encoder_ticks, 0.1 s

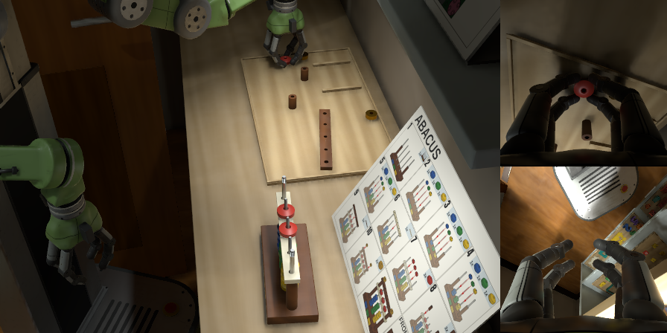R joints -8 -68 34 128 142 115 87, 168 -185 42, 0 0 -100, 46 89 0, 30, tips 18 -23 146, 18 23 147, -18 23 147, -18 -23 147. L joints 58 13 33 49 40 -118 -156, 341 615 22, 0 0 -100, 75 67 0, 10, tips 19 14 146, 18 -12 146, -18 -13 145, -18 13 146. Torso joints 706. Base. Camera 721 -855 982, -24 71 -66, 96 29 -4
1955,1279,2432,3502,3661,3358,3039,30,18,-23,146,18,23,147,-18,23,147,-18,-23,147,2707,2199,2425,2610,2498,706,268,10,19,14,146,18,-12,146,-18,-13,145,-18,13,146,706,0,0,2048

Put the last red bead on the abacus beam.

1955,1279,2432,3503,3661,3359,3038,30,18,-23,147,18,23,147,-18,23,147,-18,-23,147,2706,2198,2428,2610,2501,702,271,0,19,5,142,18,2,139,-18,0,140,-18,0,140,706,0,0,2048
